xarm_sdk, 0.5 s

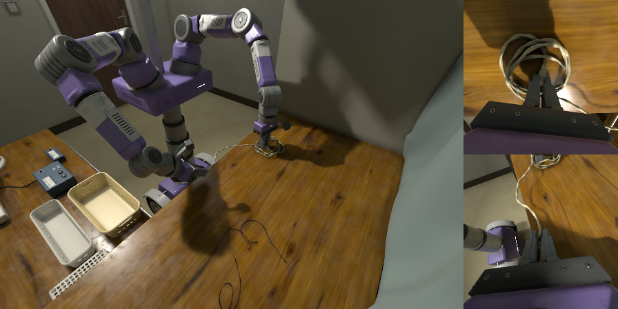R 468 -253 41, 13 73 -67, 98 -17 0, 11. L 551 42 13, 0 0 -100, -23 -97 0, 10. Camera 867 -600 579, -45 59 -66, 80 61 0
right.set_servo_cartesian([468.5, -253.3, 41.5, -179.6, -47.6, 79.7])
right.set_gripper_position(101)
left.set_servo_cartesian([551.2, 41.9, 13.1, -179.9, -0.2, -13.1])
left.set_gripper_position(94)

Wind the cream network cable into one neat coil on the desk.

right.set_servo_cartesian([468.4, -253.3, 41.6, -179.7, -47.6, 79.7])
right.set_gripper_position(0)
left.set_servo_cartesian([552.9, 34.0, 13.1, -179.9, -0.2, -13.0])
left.set_gripper_position(230)
